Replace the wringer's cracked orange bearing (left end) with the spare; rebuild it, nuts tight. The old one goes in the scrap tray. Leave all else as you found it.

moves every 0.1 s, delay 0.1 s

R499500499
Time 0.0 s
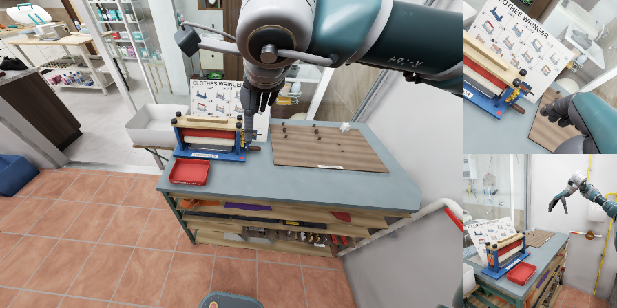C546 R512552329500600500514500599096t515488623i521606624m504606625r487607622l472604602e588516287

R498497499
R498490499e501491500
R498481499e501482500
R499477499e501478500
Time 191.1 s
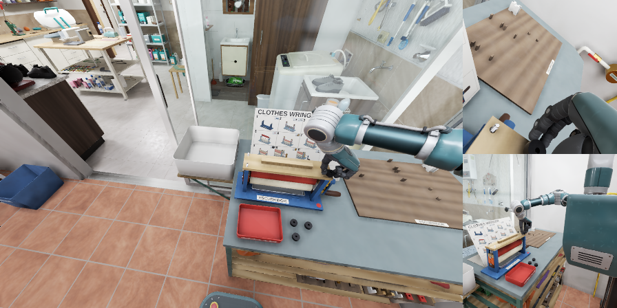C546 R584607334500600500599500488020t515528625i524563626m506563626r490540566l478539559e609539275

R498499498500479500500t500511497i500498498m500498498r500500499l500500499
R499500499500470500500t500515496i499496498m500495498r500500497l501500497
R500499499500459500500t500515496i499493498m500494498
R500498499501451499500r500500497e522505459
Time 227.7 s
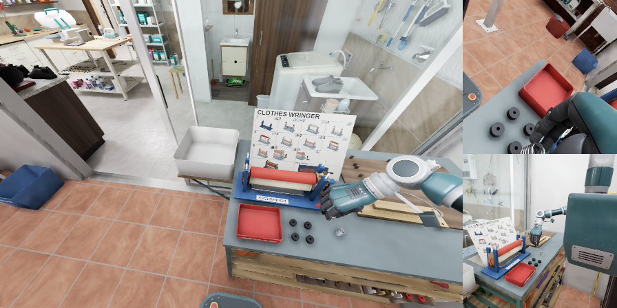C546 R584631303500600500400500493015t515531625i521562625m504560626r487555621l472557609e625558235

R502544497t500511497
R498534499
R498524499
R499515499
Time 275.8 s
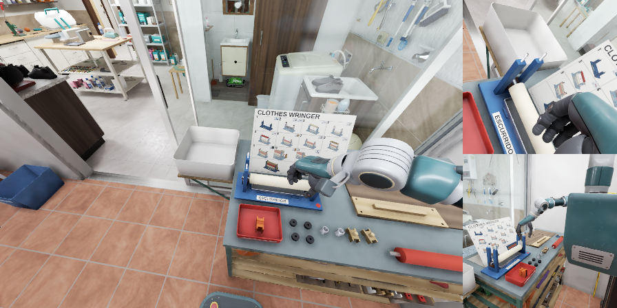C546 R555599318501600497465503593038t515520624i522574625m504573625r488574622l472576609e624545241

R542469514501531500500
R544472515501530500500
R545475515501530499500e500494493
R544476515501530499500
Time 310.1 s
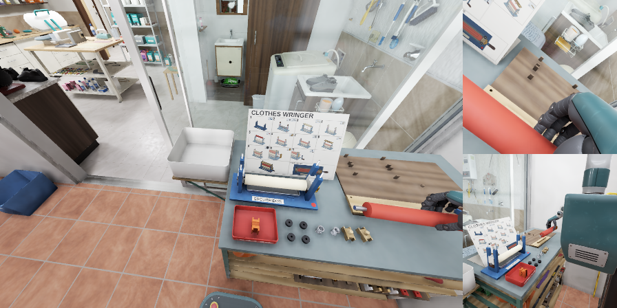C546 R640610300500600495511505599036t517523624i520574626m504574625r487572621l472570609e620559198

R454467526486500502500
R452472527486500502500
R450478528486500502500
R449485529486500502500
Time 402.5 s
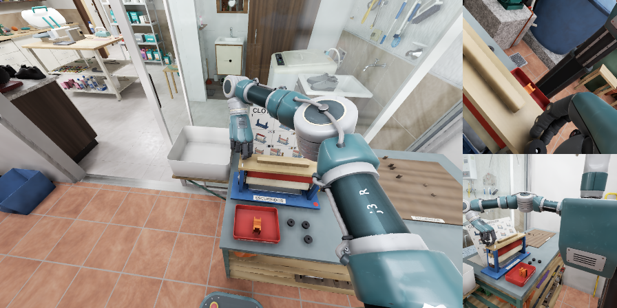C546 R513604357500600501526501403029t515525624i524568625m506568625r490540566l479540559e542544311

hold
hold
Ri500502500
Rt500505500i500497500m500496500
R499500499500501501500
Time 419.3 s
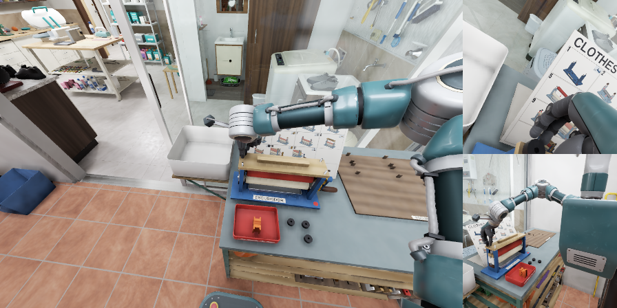C546 R513604357501600499512500599029t515525624i524568625m507569625r490541563l478540556e581526296

R499499499501455501500r500500502
R498500499500459501500l500500502e519508490
R499500501500463501500r500499501l500500502
R500499501500466501500
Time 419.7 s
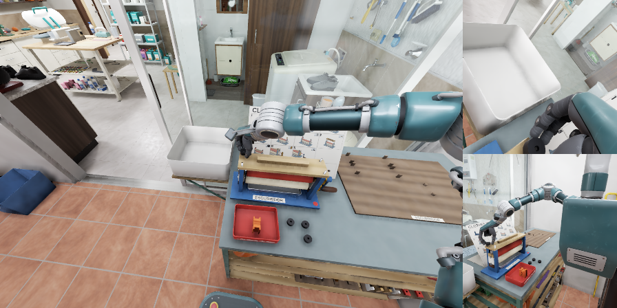C546 R513605356501600500451501587029t515525624i523568625m507569625r490541565l478540558e590529292

R500499501500466501500e514534500
R499499500501465501500e512546503
R500501500500464500500
R500500500500461500500
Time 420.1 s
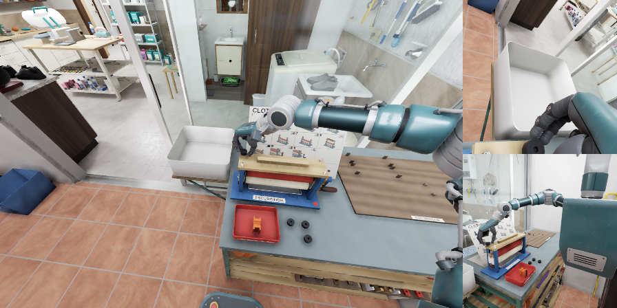C546 R513605357500600500415500553029t515525624i523568625m507569625r490540566l478540559e594544292

R498500499500455500500
R498500499501450500500
R498501499501446500500e462517525
R498501499501443500500
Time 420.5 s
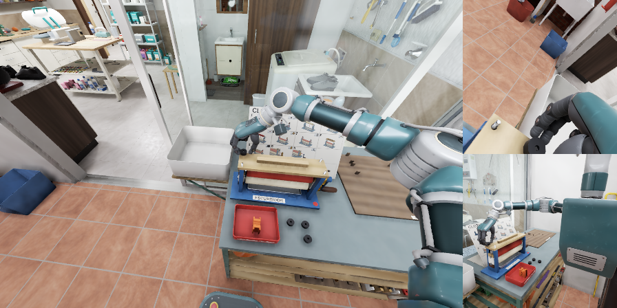C546 R513605357500600500400500491029t515525624i523569625m507569625r490540566l478540559e584554300

R498500499500442499500e442502527
R498500498500442499500
R499499498501441499500
R499501498501442498500e436494514
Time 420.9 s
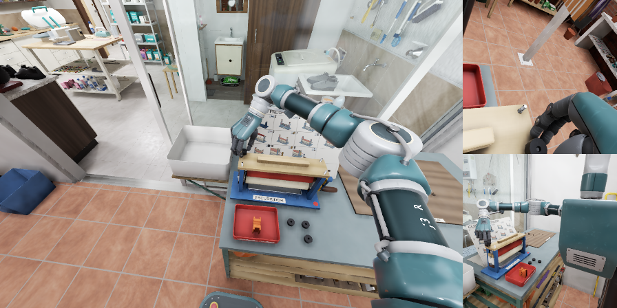C546 R513604357499600500439499421029t515525624i523569625m507569625r490540566l478540559e561555309

R499501498501448498500
R499499499501456498500
R500500499501462498500e462470500
R501498500501475498500
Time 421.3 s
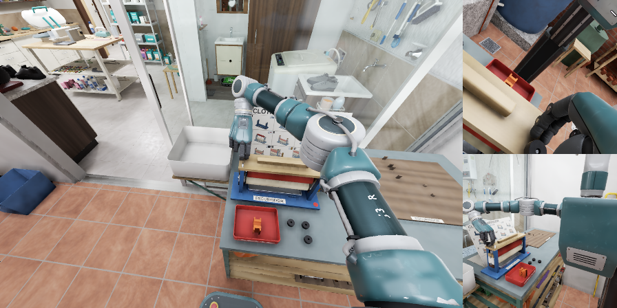C546 R513606356499600499504500400029t515525624i523569625m507569625r490540566l478540559e544548311

hold
hold
hold
hold
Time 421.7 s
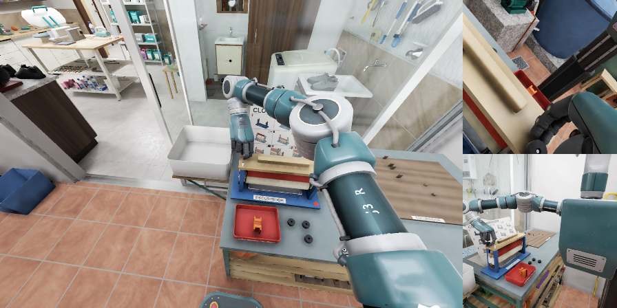C546 R514604357500600500519500402029t515525624i523569625m507569625r490540566l478540559e541545311

hold
R499499498501500500500t500505500i500496500m500494500
R499498498
R498498497501502500500t500505500i500496500
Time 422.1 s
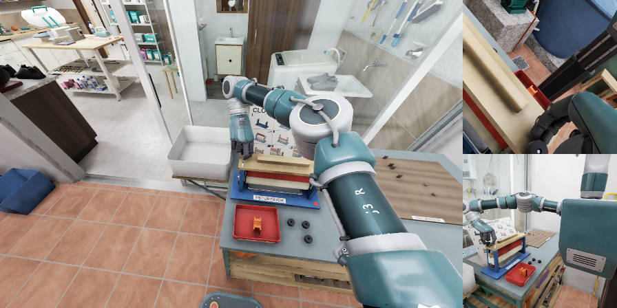C546 R513604357500600500519500402025t515527624i523567625m507566626r490540566l478540559e542545311

R498499497500504500500t501500500i500496500m500497500
R499499498500507500500i500496500m500499499
R499499498500512500500t500500499i500496500e506510501
R499499498500521500500
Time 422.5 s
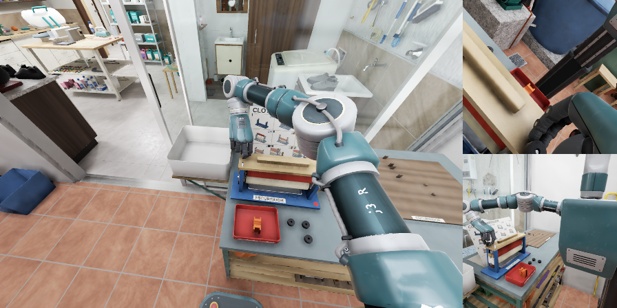C546 R513604356501600501512501401021t515527625i524563625m507564626r490540566l478540559e544546311

R499500498500530501500t500507499m499495499
R499499499500542501500t501512497i499497498m499493498r500500497l501500498
R499499499500552501500t501516496i499494498m499491497
R499499499500557500500t501512497i499495498m500493497r500500497l501501497
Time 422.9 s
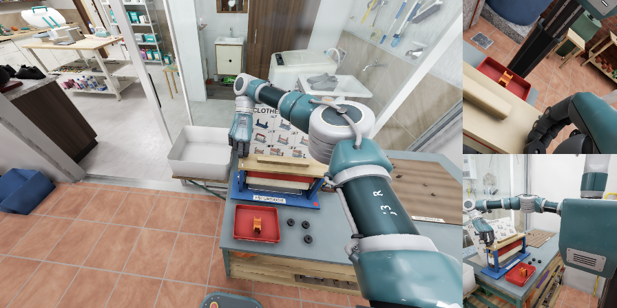C546 R513604356500600501464501407018t515529624i524562625m506563625r490540564l479540558e558548309

R500498499500558501500t501513497i499494498m500492497r500500497
R499498499500559501500l501500498e558493477
R499498499500556501500r500500497l500500498
R499498499500543501500i499493498l500500498
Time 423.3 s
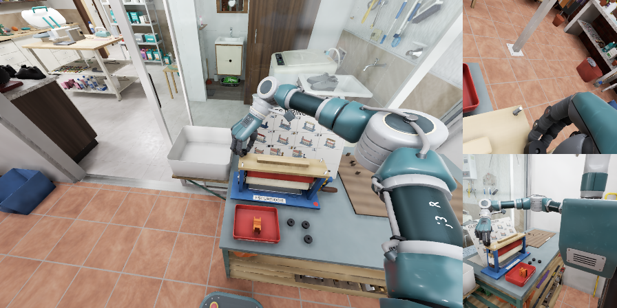C546 R513604356501600501407501464018t515530624i524562625m506563626r490540561l479540555e581545301

R499498499500529501500r500501497l500500498e521489486
R499498499500521501500
R499498499501519500500t502513496r500501497l500501498
R500498499501518500500
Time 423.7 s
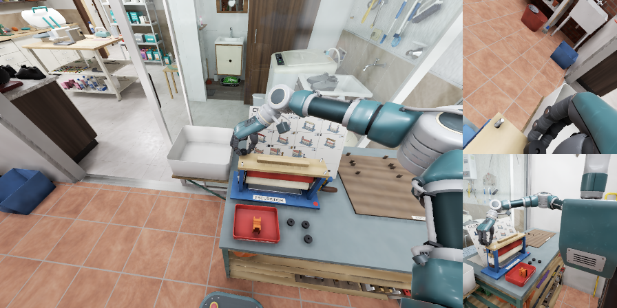C546 R513605356500600500400500505017t515530624i524561625m506563626r490541558l479540553e588541296

R499498499500519500500
R499498499500526500500r500501499l500501499e504476491
R499498499500534500500
R499498499500537500500e485448491
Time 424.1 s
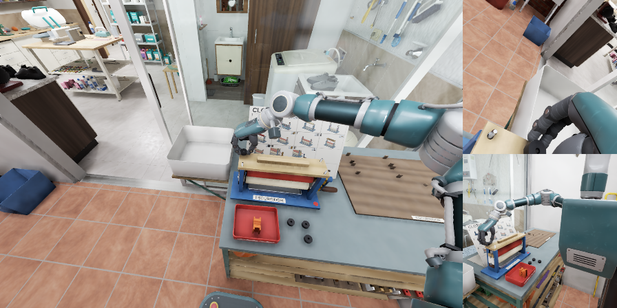C546 R513605356500600501407500537017t515530624i524562625m506563626r490542556l478542552e589531292

R498499499500531500500
R498499498500523500500
R499499498500518500500
R499499498500516500500
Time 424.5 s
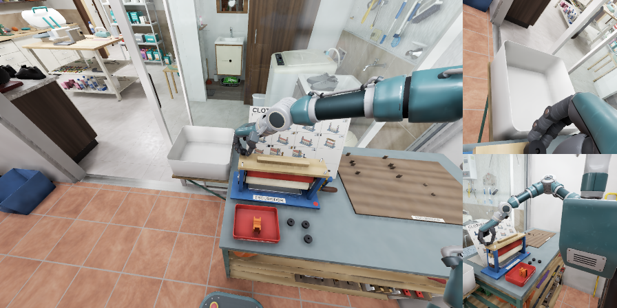C546 R513604356500600501430499571017t515530624i524561625m506563626r490542556l478542551e578512290

R499499498500516499500e465471498
R499499498499517499500t502508498i498495498m500493497r499501499e477484499
R499500498499518500500t503510498e488493500
R499500497499522500500t503511497i498494498m500492497e498502502
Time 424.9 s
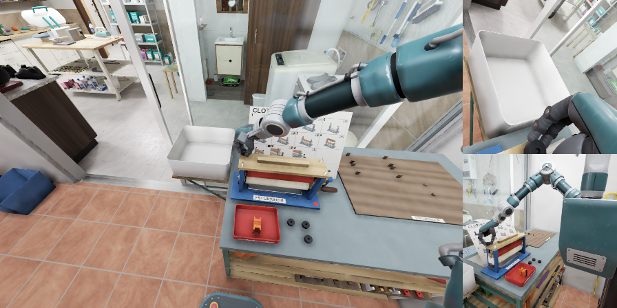C546 R513604357500600500448500585018t515530624i524562625m506563626r490542556l478542551e568503289

R499500497500526500500t502513497i498492498m500491497e507510505
R499500498501529500500m500490496e511517508
R499500498500531500500e509521512
R499500498499541500500t502512496e503528518
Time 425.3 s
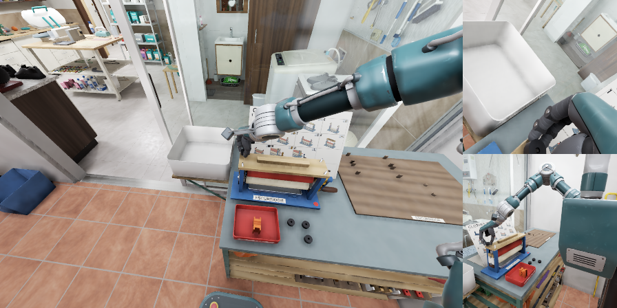C546 R513604357500600501482499598018t516531624i523563626m507564626r489543556l478542551e571508291

R499500499499552500500e489528522
R499500499500558500500e481535526
R498500498499559500500e479543528
R499500498499558501500
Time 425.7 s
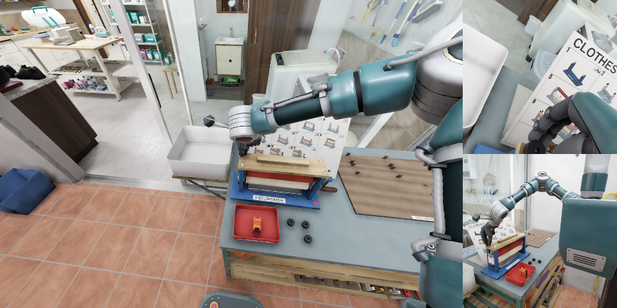C546 R513604357500600502551499586018t516530624i523562626m507563625r489543556l478542551e565522301

R499500497499558500500
R499500497499559500500t500514496i499494497m499493497
R499500498498559500500
R499500498499558501500
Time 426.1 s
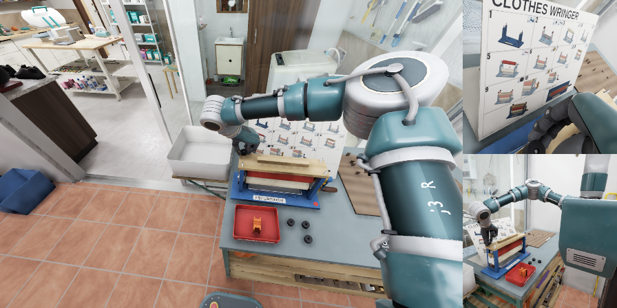C546 R513604357500600502598500520018t516529624i523562625m506562625r489543556l478542551e551531307

R499500498499555500500e477535510
R499500497499542500500
R499500497499527500500
R499500497500519500500e491505501
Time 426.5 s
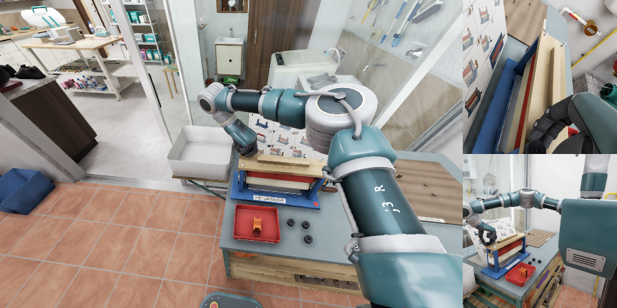C546 R513604356500600501588500453017t516530624i523562625m506562625r489543556l478542551e545541310

R499501497500517500500e483487498
R499501497500517500500e473473495
R499500497500517500500t499514496i499494499e468472493
R499500498500513500500e474484494
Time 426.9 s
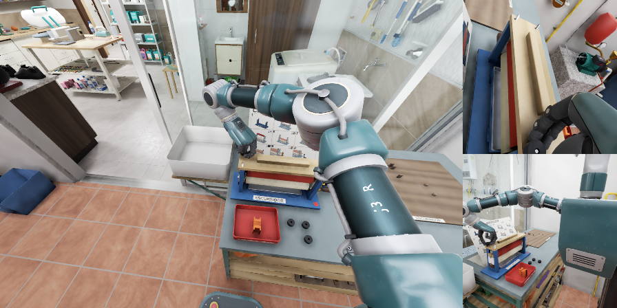C546 R513604356501600501573500432017t517529624i523562624m506561625r489543556l478542551e536533308

hold
R499500498500501501500
hold
Rt498513496i499493498
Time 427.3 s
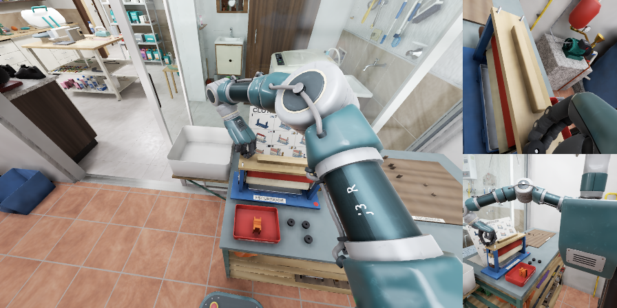C546 R513604356500600501567501426017t516529624i524562625m506562625r489543556l478542551e533531307

R499500498500496500500t499507498i499497499m500497499
R499500498500491500500t501500500i499500500m500499500e502502501
R499500498500482500500t500499500i500501500m500501500e508501501
R500501498500472500500t500498500i500502500m500502500e515500501
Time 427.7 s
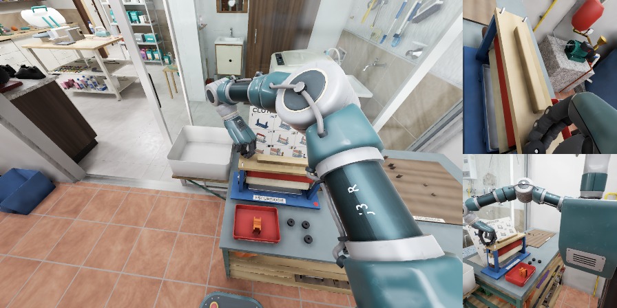C546 R513604356500600501572500431019t517528624i523563625m506562625r489543556l478542551e535531307

R500501498500460500500t499498500i500502500m500503500e524501501
R500500498501450500500t499498500i500503500m500503500e533504502
R500499499501445500500t499497500m500503500e536498498
R500499500501444500500t499499500e535493495
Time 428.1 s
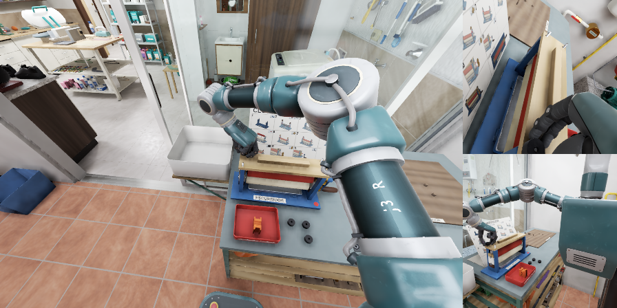C546 R513604356500600500599500484025t517526624i524566625m506565625r489543556l478542551e547530308

R499499499501443500500i500502500m500502500r500499501l500499501
R499499499501443500500r500499502l500500503
R499498499501444500500t499500500m500501500r500500505l500499504e540487486
R499499499501444500500r500499504l501498506
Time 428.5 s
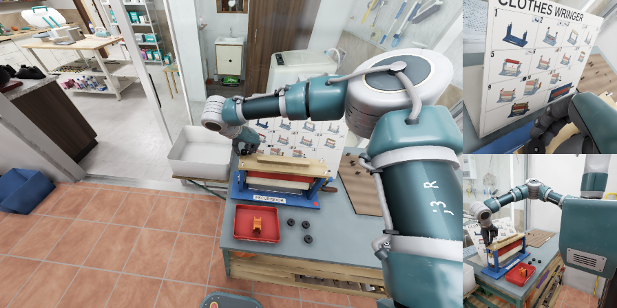C546 R513604357500600500580500561028t516525624i524568625m506568625r490542557l478542553e563525303

R499499499501444500500m501501500r500499507e545496482
R500500499501444500500l501499502
R500499499501445500500r500499504l500500502e543505480
R500500499501449500500r500500502
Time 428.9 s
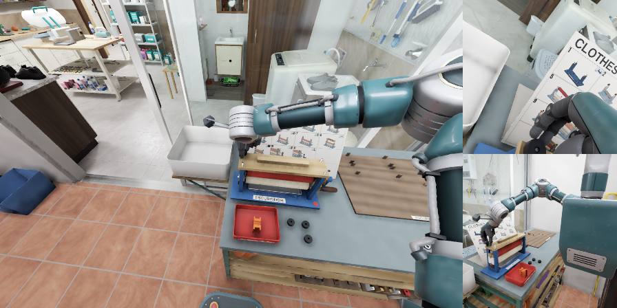C546 R513604356500600500512499599028t515525624i524568625m507568625r490541564l478540558e581525296

R499499500501453500500
R499500500500459500500l501500501e519507490
R500499501500465501500
R500499501500467501500l501499500
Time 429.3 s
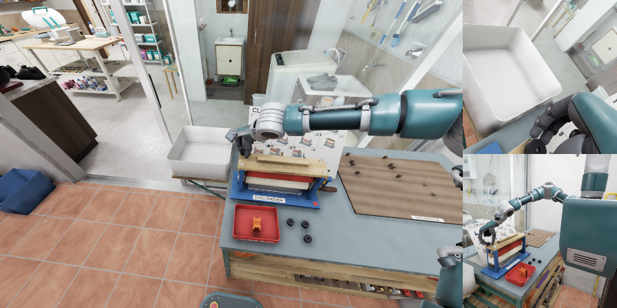C546 R513605356501600501449500586029t515525624i524568625m507569625r490541566l478540559e589528291

R499499501500467501500e517539500
R499500500501466500500
R501501499501465500500
R500500499501461500500
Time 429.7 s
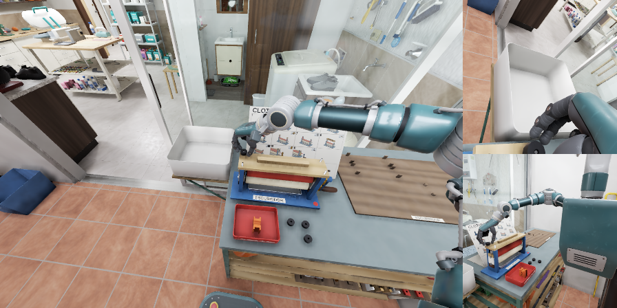C546 R513604357500600501415500553029t515525624i524568625m507569625r490541566l479539559e593542292

R499500499500456499500
R498500499500451499500
R498500499500447499500e462518525
R498501499501444500500
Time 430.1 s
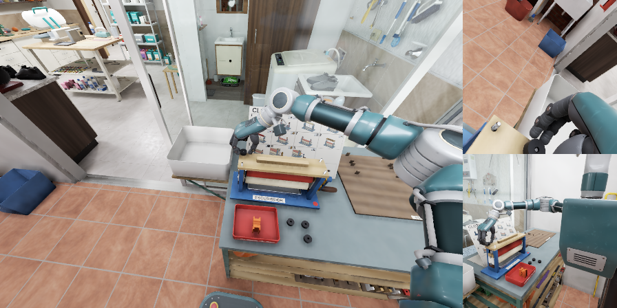C546 R513604356500600501400500492029t515525624i524568625m507569625r490541566l479539559e584553299

R498500499501443500500
R498501498500443499500e439500525
R498500498501443498500
R499499499501444498500
